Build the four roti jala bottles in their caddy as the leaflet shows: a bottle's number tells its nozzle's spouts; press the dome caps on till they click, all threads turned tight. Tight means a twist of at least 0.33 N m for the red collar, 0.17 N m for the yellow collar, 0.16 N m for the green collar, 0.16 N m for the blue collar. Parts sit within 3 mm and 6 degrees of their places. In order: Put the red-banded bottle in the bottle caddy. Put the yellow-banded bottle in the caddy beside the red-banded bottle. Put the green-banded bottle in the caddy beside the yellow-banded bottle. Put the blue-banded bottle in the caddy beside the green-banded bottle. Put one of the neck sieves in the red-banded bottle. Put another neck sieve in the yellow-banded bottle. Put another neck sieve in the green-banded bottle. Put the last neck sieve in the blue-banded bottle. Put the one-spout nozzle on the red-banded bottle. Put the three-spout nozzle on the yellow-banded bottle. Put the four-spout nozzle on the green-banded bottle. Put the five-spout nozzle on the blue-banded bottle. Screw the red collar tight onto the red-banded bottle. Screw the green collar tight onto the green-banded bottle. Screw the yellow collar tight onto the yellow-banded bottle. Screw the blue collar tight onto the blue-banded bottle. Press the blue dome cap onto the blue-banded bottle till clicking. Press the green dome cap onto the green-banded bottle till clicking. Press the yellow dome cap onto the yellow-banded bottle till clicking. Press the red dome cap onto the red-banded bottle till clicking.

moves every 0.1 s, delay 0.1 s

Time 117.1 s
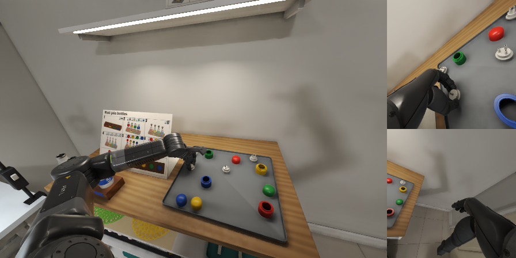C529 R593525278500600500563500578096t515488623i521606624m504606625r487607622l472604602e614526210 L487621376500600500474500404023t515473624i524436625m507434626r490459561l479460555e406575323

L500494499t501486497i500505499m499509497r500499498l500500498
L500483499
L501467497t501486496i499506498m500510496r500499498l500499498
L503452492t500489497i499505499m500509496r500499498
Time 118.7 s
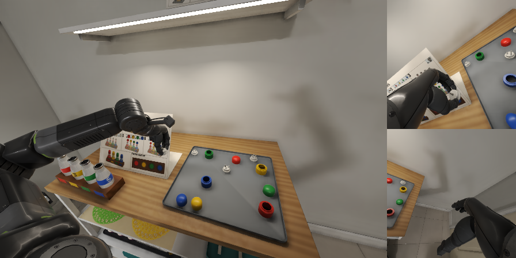C529 R593525278500600500563500578096t515488623i521606624m504606625r487607622l472604602e615526210 L459583362500600500481500402021t515472624i523437625m506435626r490457556l478458551e386546300

L439492506500497500500t502483495i499506498m500512495e485483452
L439492506500497500500e488490458
L439492505500497500500e491495464
L439492505500497500500
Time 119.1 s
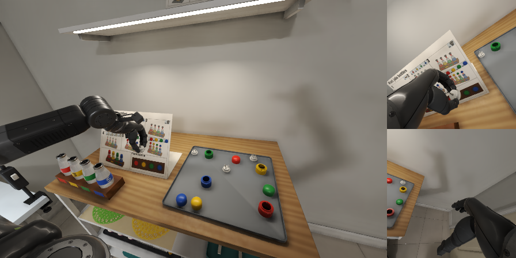C529 R593525278500600500563500578096t515488623i521606624m504606625r487607622l472604602e615526210 L436580364500600500485500401021t515472624i523437625m506435626r490457556l478458551e380538281

L440492505500497501500
L440492506500497501500
L440492506500497501500
L440492506500497500500
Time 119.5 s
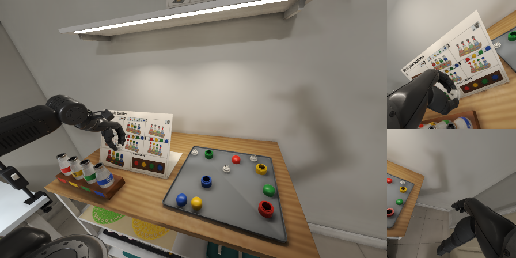C529 R593525278500600500563500578096t515488623i521606624m504606625r487607622l472604602e615526210 L413577366500600500489500401021t515472624i523437625m506435626r490457556l478458551e377538271

L441492505
L440492505500497500500
L440492505500497501500
L441492506500497501500
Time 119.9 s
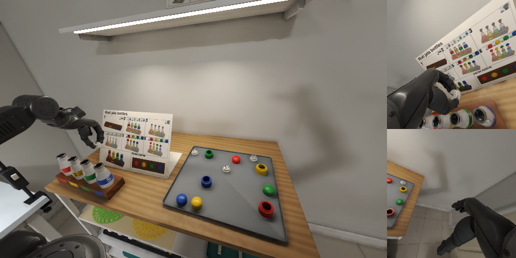C529 R593525278500600500563500578096t515488623i521606624m504606625r487607622l472604602e615526210 L389575368501600500492500400021t515472624i523437625m506435626r490457556l478458551e377540268

L441492506500497501500
L441492506
L440491506501497501500
L440492506500497501500
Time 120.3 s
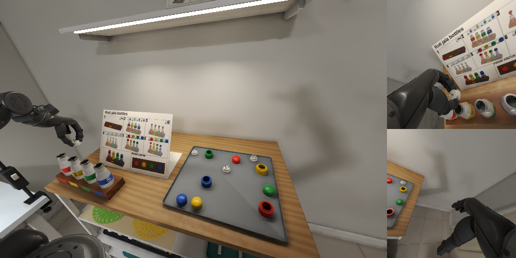C529 R593525278500600500563500578096t515488623i521606624m504606625r487607622l472604602e615526210 L366572370500600500496500400021t515472624i523437625m506435626r490457556l478458551e377542272

L445501505500497501500
L454516504500498501500
L468526503500498501500
L483528502
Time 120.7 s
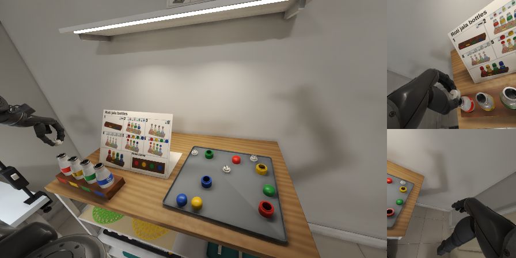C529 R593525278500600500563500578096t515488623i521606624m504606625r487607622l472604602e615526210 L345573372500600500499500400021t515472624i523437625m506435626r490457556l478458551e379545283

L495520501
Lt501485496i500505499
L502501499t500489497i500503499m500510495
hold
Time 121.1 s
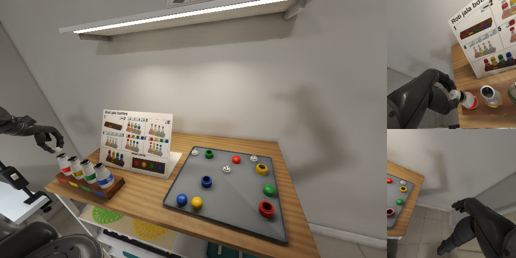C529 R593525278500600500563500578096t515488623i521606624m504606625r487607622l472604602e615526209 L340582372500600500500500400021t515472624i523437625m506435626r490457556l478458551e379548285

hold
Lt501488497m499510496
L501499500
L501499501
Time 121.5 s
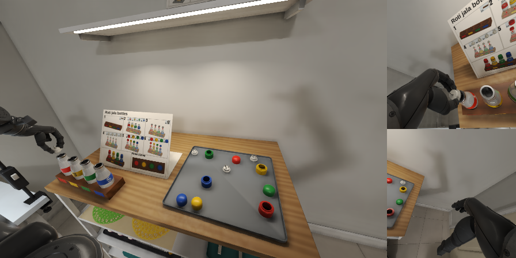C529 R593525278500600500563500578096t515488623i521606624m504606625r487607622l472604602e615526210 L340582372500600500500500400022t515473624i524437625m506435626r490457556l478458551e379548285

L502499501
hold
hold
hold
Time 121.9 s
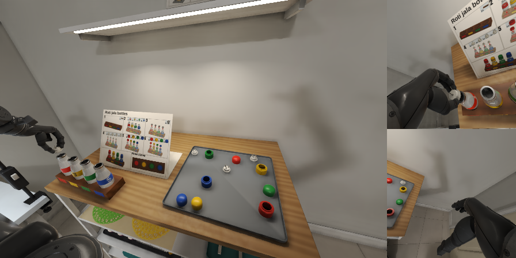C529 R593525278500600500563500578096t515488623i521606624m504606625r487607622l472604602e615526210 L340582373500600500500500400021t515473624i524437625m506435626r490457556l478458551e379549285

L501506500
L502513500
L502519500
L502518500
L502511500501500500500
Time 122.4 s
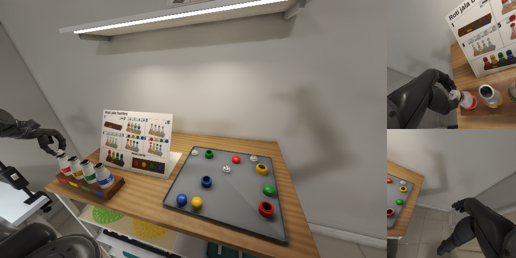C529 R593525278500600500563500578096t515488623i521606624m504606625r487607622l472604602e615526210 L340586373500600500500500400021t515473624i524437625m506435626r490457556l478458551e378550284

hold
L501502499t501486497m500510496
Lt501484496i499504500m500511496
L501502500t502482495i499505499m500512495
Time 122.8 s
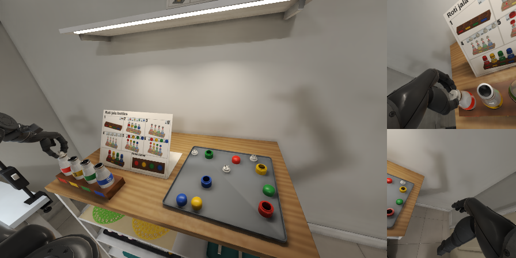C529 R593525278500600500563500578096t515488623i521606624m504606625r487607622l472604602e615526210 L340589373500600501500501400022t515473624i524437625m506435625r490457556l478458551e378552284

hold
L501501500t501491498i500502499m500506497
L501499500t500501500i500499500m499500500
L501498500m500499500
Lt500502500i500498500m500498500
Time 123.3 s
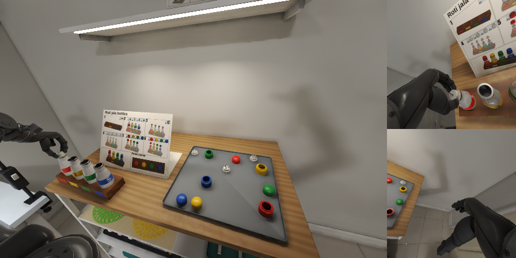C529 R593525278500600500563500578096t515488623i521606624m504606625r487607622l472604602e615526210 L340589373500600501500501400023t515474624i524437625m505435626r490457556l478458551e378552284

L502492499t500502500i500498500m500497500
L502481499t500503500i500497500m500497500
L505467498500501500500t500508500i500491500m500492500r500502503l500501503
L511455496500503500500t500506500i500491500m501493500r500503504
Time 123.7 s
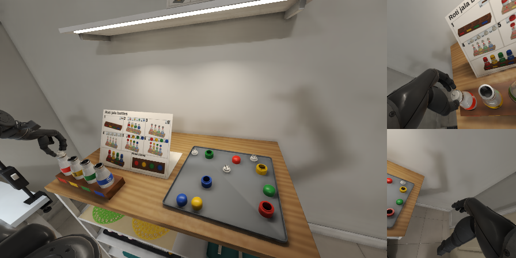C529 R593525278500600500563500578096t515488623i521606624m504606625r487607622l472604602e615526210 L340584373500600501500501400029t515476624i524434625m505431626r490457556l478458551e378551284

L524456492500508500500t500502500i500495500m501497500r500502507l501502506
L540468486500514500500t500503500i500495501m501496500l501501503
L553485481500518500500r500500504l500500503e492498470
L559497479499519500500i500497500l500500502
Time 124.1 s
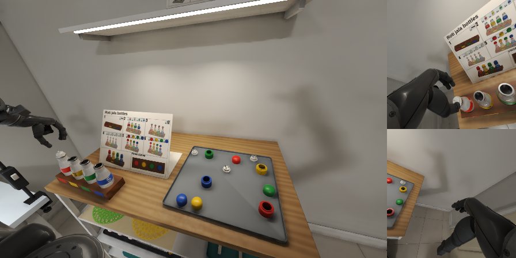C529 R593525278500600500563500578096t515488623i521606624m504606625r487607622l472604602e615526209 L351571369500600501488501401043t515482624i524424626m506424626r490460564l478460556e378546281

L560502480499520499500r500500502
L562504482500520499500
L563504483500521499500l501500501
L563504485500521499500
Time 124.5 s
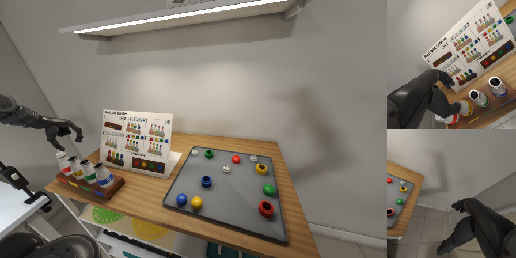C529 R593525278500600500563500578096t515488623i521606624m504606625r487607622l472604602e615526210 L373571362499600501463500407046t515483624i524423625m506422626r490460566l478460558e376547270

L563504487499521499500
L563504489499521499500l500501501
L564505491499521499500
L564504493500521499500
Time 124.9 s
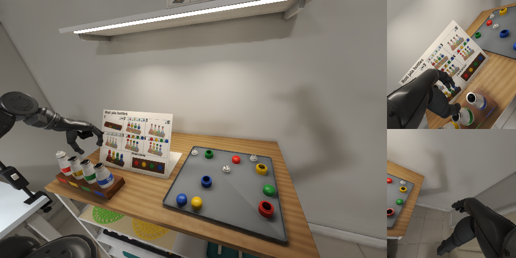C529 R593525278500600500563500578096t515488623i521606624m504606625r487607622l472604602e615526210 L396573357500600500439500421046t515484624i524423625m506422626r490460566l479461560e375550268

L564504494500521499500
L563504496500521499500
L564504498500521500500
L564504499500521500500
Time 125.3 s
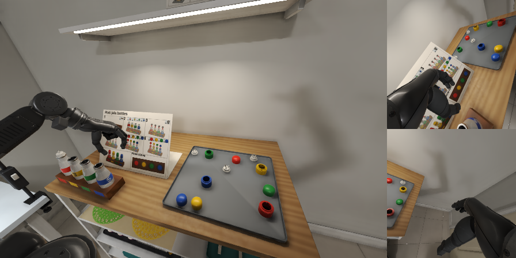C529 R593525278500600500563500578096t515488623i521606624m504606625r487607622l472604602e615526210 L420575356500600500420500440046t515484624i524423625m506422626r490460566l479461560e375552274

L563504501500521500500
L563504502500521499500
L563504504500521499500
L563503506500520499500
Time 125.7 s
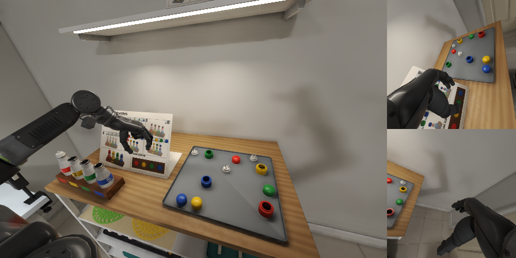C529 R593525278500600500563500578096t515488623i521606624m504606625r487607622l472604602e615526210 L444577356500600500406500465046t515484624i524423625m506422626r490460566l479461560e379553288

L563503508500520500500
L562504509500520500500
L563504508500521500500
L562503509500521499500
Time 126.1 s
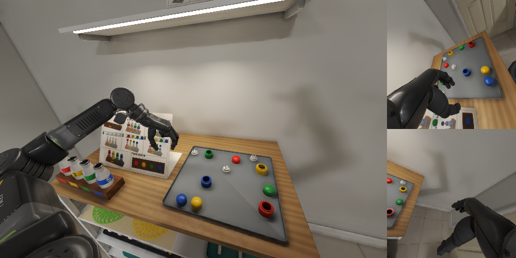C529 R593525278500600500563500578096t515488623i521606624m504606625r487607622l472604602e615526210 L468579360500600500400500491046t515484624i524423625m506422626r490460566l479461560e390556308

L562503508500520500500
L561504508501520500500
L562503508501520500500e559506538
L561503509501520499500
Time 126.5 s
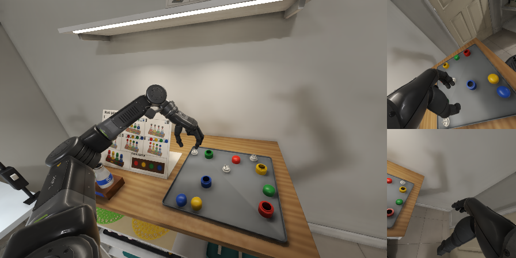C529 R593525278500600500563500578096t515488623i521606624m504606625r487607622l472604602e614526209 L491581363500600499402500518046t515484624i524423625m506422626r490460566l479461560e409561327

L561506509501520500500
L560512508500520500500
L556521507500519500500
L548531506501516499500
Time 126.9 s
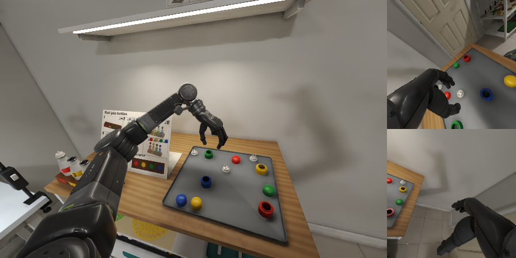C529 R593525278500600500563500578096t515488623i521606624m504606625r487607622l472604602e614526209 L514584367500600499410500544046t515484624i524423625m506422626r490460566l479461560e433563338

L538543504501512500500
L525549502501508500500e525517501
L514548501501505500500e513517499
L505538500e503515498
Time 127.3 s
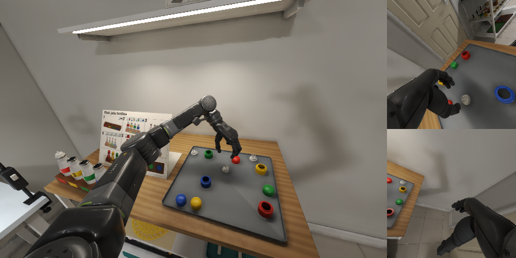C529 R593525278500600500563500578096t515488623i521606624m504606625r487607622l472604602e614525209 L527601369500600499418500557046t515484624i524423625m506422626r490460566l479461560e450567341

L501524500e501510498
L500510499
hold
hold
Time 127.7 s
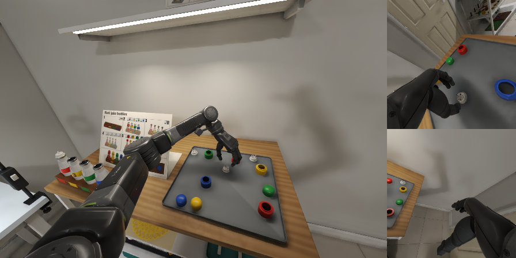C529 R593525278500600500563500578096t515488623i521606624m504606625r487607622l472604602e614526209 L528610370500600500419500558046t515484624i524423625m506422626r490460566l479461560e451572340

hold
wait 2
L499498498
L498498498
hold
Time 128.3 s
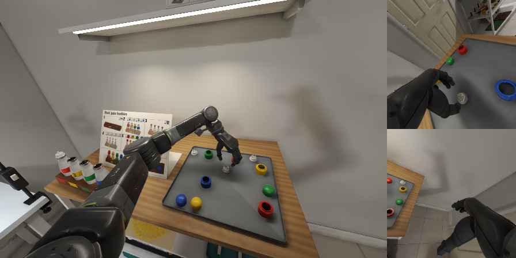C529 R593525278500600500563500578096t515488623i521606624m504606625r487607622l472604602e614526209 L528610370500600500419500558046t515484624i524423625m506422626r490460566l479461560e451572340

hold
hold
L500510499
L500521500
L500529500499500500500
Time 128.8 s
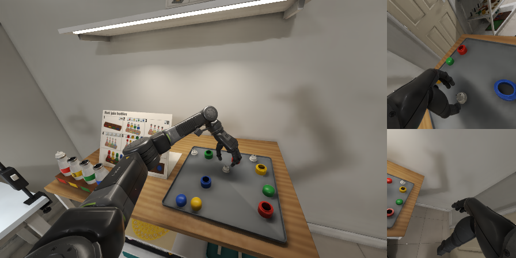C529 R593525278500600500563500578096t515488623i521606624m504606625r487607622l472604602e614526209 L528611370500600500418500558046t515484624i524423625m506422626r490460566l479461560e451572340

L500527500
L500518499
hold
hold
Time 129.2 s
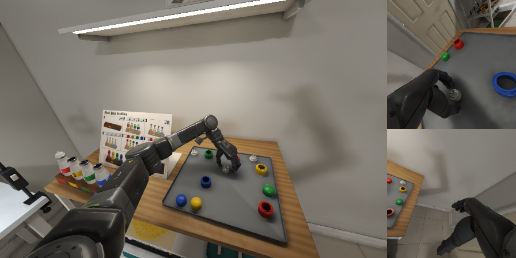C529 R593525278500600500563500578096t515488623i521606624m504606625r487607622l472604602e614526209 L528621370500600499418501558046t515484624i524423625m506422626r490460566l479461560e451577339

Lt500497500i500503500m500503500
Lt500492500i500508500m500509500
Lt500488500i500512500m500513500
Lt500489500i500512500m500512500
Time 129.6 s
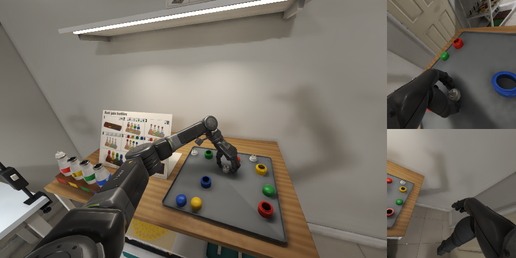C529 R593525278500600500563500578096t515488623i521606624m504606625r487607622l472604602e614526209 L528621370500600499418501558039t515480624i524426625m506426626r490460566l479461560e451577339

Lt500496500i500505500m500506500
Lt501497499i500501500m500502499
Lt501493498i499501499m500503498r500500498l500499498
Lt501494498r500500497
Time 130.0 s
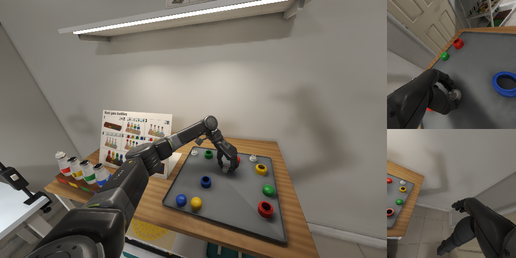C529 R593525278500600500563500578096t515488623i521606624m504606625r487607622l472604602e614526210 L528621370500600499418501558025t515474625i524435626m507435626r490460566l479461560e451577339

Lt500493499i500505499m500506498l501500497
Lr500499498l500500498
Lt500491498i500504499m499507498r500499498l500500498
Lt500489497m499507498r500499498l500499498
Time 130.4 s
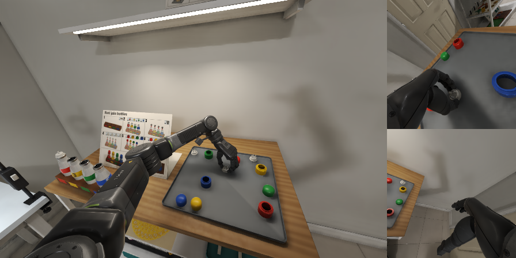C529 R593525278500600500563500578096t515488623i521606624m504606625r487607622l472604602e614526209 L528621370500600499418501558023t515474624i524436625m507435626r490460563l479461557e451577339

L499494499t500487497i499504499m499507498r500500497
L499483499t501487497m500508497l500499498
L496468498501499500500t501486497i499505499m500509497r499499498l500499498
L490454495501497500500t501486496i499507498m500510496r499499498e486481503
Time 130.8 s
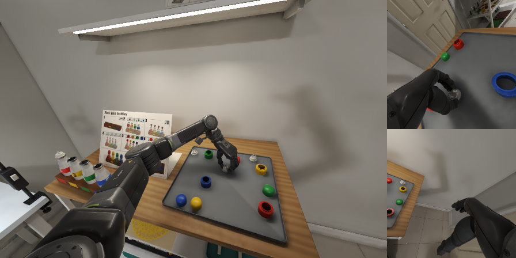C529 R593525278500600500563500578096t515488623i521606624m504606625r487607622l472604602e614526209 L528619370500600499418501558021t514472624i524436625m506435626r490459560l479460554e451576339

L477452490500494500500t501485496m500511496l500500498e471481501
L463459484500491500500t502483495i499508498m500512495r500499498e453485495
L451470480500488500500e440489489
L445478478500486500500
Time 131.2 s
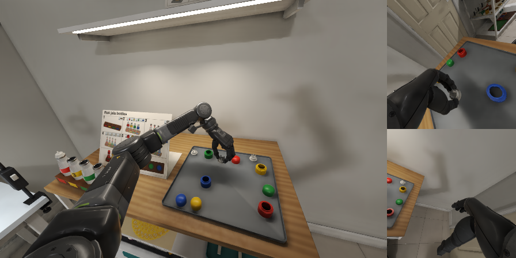C529 R593525278500600500563500578096t515488623i521606624m504606625r487607622l472604602e614526209 L520603367500600500415500552021t514472624i524437625m506435626r490458558l478459552e440570339

L444482479499485500500
L444483481499485500500
L443484482499485500500
L442484484499485500500r500499499l500499499
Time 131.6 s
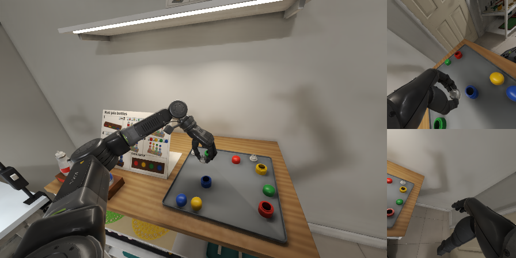C529 R593525278500600500563500578096t515488623i521606624m504606625r487607622l472604602e614526209 L500595359500600500406500535021t514472624i524437625m507435626r490457557l478459552e416566331

L441484486499485500500
L440484488499485500500
L440485491500485500500
L440485493500484500500
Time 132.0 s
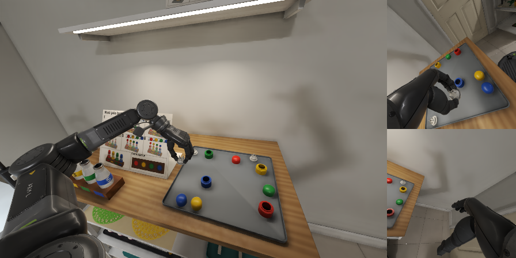C529 R593525278500600500563500578096t515488623i521606624m504606625r487607622l472604602e614526210 L477590354500600500401501516021t514472624i524437625m507435626r490457556l478458551e395558315

L440486495500484500500e468483449
L440486497499484500500e474488452
L440487499499485501500
L440488501500485501500
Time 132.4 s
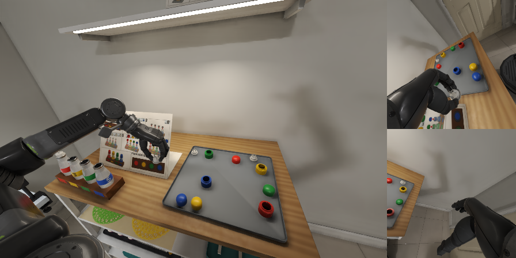C529 R593525278500600500563500578096t515488623i521606624m504606625r487607622l472604602e615526210 L454585352501600500400501494021t514472624i524437625m507435626r490457556l478458551e382551295

L440489503500484501500
L439488506500484500500
L440488508500484500500
L441489509500485501500
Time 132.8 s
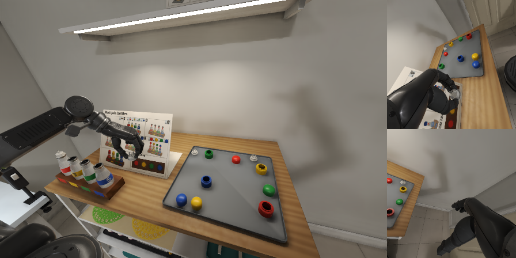C529 R593525278500600500563500578096t515488623i521606624m504606625r487607622l472604602e615526210 L431580353501600500404501474021t514472624i524437625m507435626r490457556l478458551e377548281

L441490510500484501500
L441490510500485501500
L440490511500484501500
L440490511500485501500
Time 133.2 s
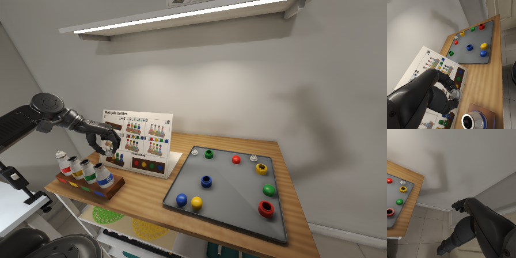C529 R593525278500600500563500578096t515488623i521606624m504606625r487607622l472604602e615526210 L408577357501600500411501455021t514472624i524437625m507435626r490457556l478458551e376546275

L442490511500485501500
L442489511500485501500
L442490511500484501500
L442490511500484500500t503483496
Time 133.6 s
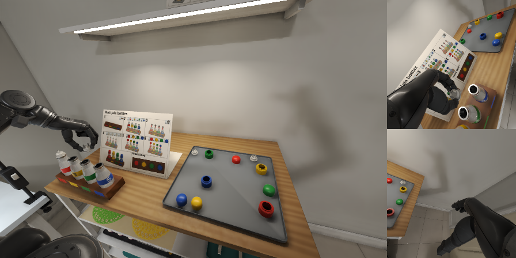C529 R593525278500600500563500578096t515488623i521606624m504606625r487607622l472604602e615526210 L385573361501600500422501438021t514472624i524437625m507435626r490457556l478458551e377545276

L445499511500485500500
L453513510500488501500
L467524507500491501500
L483527504t503485496i498507498
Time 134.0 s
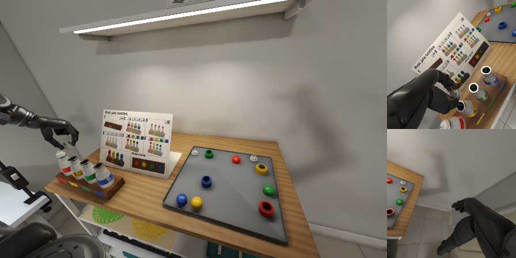C529 R593525278500600500563500578096t515488623i521606624m504606625r487607622l472604602e615526210 L364573364502600500435501424021t515472625i524437625m507435626r490457556l478458551e379545283

L496520501m499511495
L502510500t502486496i499506498
L502502499500500501500
Lm500510496
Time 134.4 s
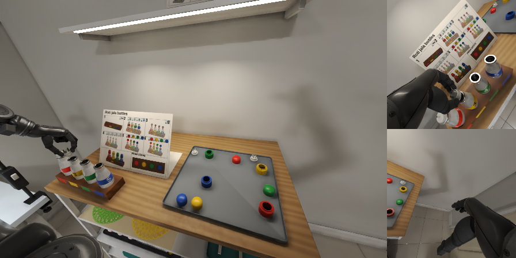C529 R593525278500600500563500578096t515488623i521606624m504606625r487607622l472604602e615526209 L359582365501600500439501421021t516472625i524437625m506435626r490457556l478458551e378548283

hold
Lt501484495i499507498m500511495
hold
L502499501
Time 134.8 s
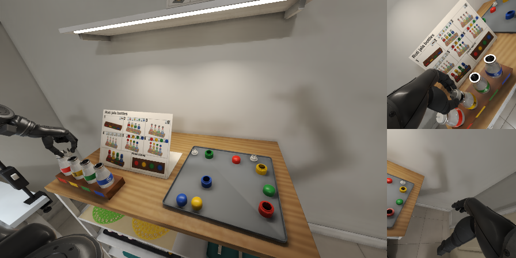C529 R593525278500600500563500578096t515488623i521606624m504606625r487607622l472604602e615526210 L359582365501600500439500421021t516472625i524437625m506436626r490457556l478458551e378548283

Lt501483495i498507498
Lm499512495
L502498500
hold
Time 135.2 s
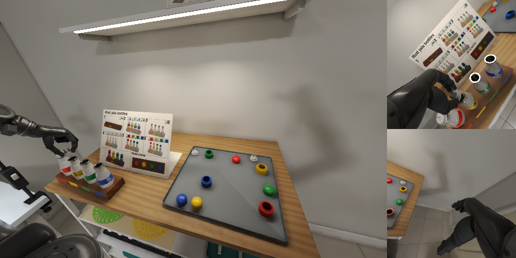C529 R593525278500600500563500578096t515488623i521606624m504606625r487607622l472604602e615526210 L359582365501600500439500421021t515472624i524437625m506435626r490457556l478458551e378548283

hold
L501506500500500501500
L500514500
L500519500
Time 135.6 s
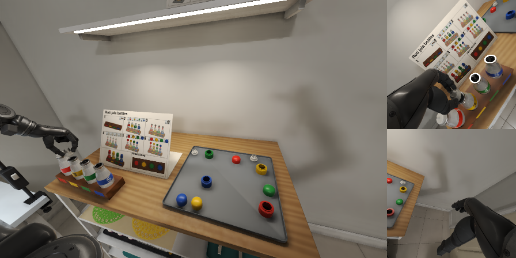C529 R593525278500600500563500578096t515488623i521606624m504606625r487607622l472604602e615526210 L359582366500600500439500421021t515472624i523437625m506436626r490457556l478458551e378548283

L501518500
L502511500
Li499508497m500508496
Lt501482495m500506498
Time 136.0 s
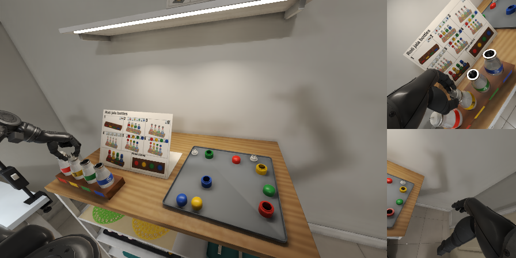C529 R593525278500600500563500578096t515488623i521606624m504606625r487607622l472604602e615526210 L359588366500600500439501421019t515473624i523437625m506439624r490457556l478458551e377551282

hold
hold
L501501500t500491498i499504499m500503499
L501499500t500500499i500500501m500501500
L501498500t500501500i500499500m500499500
